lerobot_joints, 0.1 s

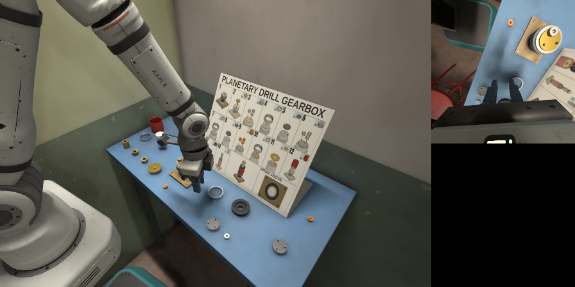R joints 32 22 133 1 25 40, 381 -199 83, 1 0 -100, 95 30 1, 24. Torso joints 518. Base. Camera 35 -482 593, 66 42 -63, 51 -86 -3
{"j1.pos": 32.0, "j2.pos": 21.9, "j3.pos": 132.9, "j4.pos": 0.7, "j5.pos": 24.8, "j6.pos": 39.7, "grip.pos": 22, "t1.pos": 518.1, "forward.pos": 0.0, "left.pos": 0.0, "turn_left.pos": 0.0}

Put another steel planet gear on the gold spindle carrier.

{"j1.pos": 39.3, "j2.pos": 24.1, "j3.pos": 131.9, "j4.pos": 0.0, "j5.pos": 23.6, "j6.pos": 33.1, "grip.pos": 22, "t1.pos": 518.1, "forward.pos": 0.1, "left.pos": 0.0, "turn_left.pos": 0.0}
